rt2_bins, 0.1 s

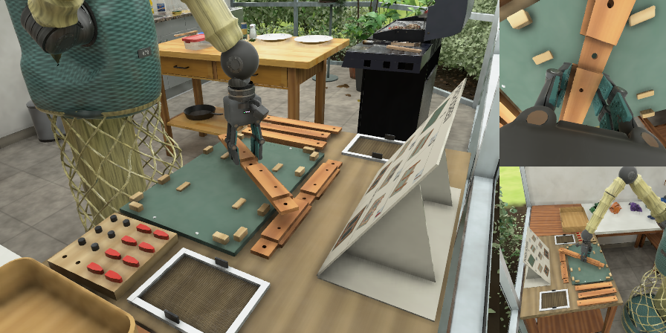R 716 -223 77, 0 -1 -100, -63 -78 1, 47. Base. Camera 1161 -937 493, -46 75 -48, 87 49 -5

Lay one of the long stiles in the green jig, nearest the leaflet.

0 125 124 128 129 128 157 186 128 128 128
